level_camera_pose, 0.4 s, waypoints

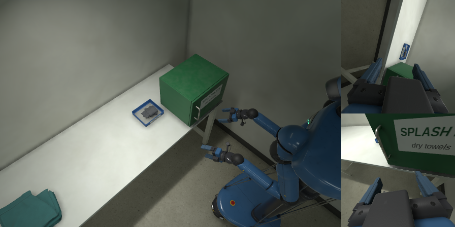R 384 1251 905, -77 54 33, 39 -1 92, 94. L 230 1258 614, -76 45 47, -39 -89 24, 85. Base. Camera 2270, 0 80 59, 100 0 0
R596813476423554533539499592094 L558815403424545547461411524085 B500500500

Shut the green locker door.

done
